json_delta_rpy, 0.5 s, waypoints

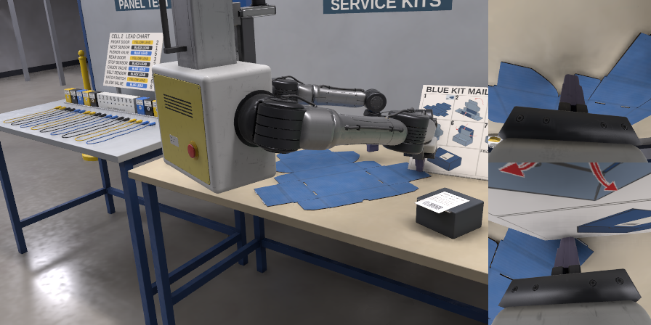R 720 -71 829, 24 13 -96, 48 -88 0, 0. L 700 121 851, 0 0 -100, -22 -98 0, 0. Base. Camera -554 -1056 1416, 49 81 -33, 84 -54 -7

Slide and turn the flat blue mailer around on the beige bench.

{"right": {"position": {"x": -2.2, "y": 36.0, "z": -0.4}, "rotation": {"roll": 0.0, "pitch": 0.1, "yaw": 2.9}}, "left": {"position": {"x": -0.2, "y": -0.2, "z": -0.2}}, "base": {"forward": 4.1, "left": 1.4, "turn_left": -2.9}}
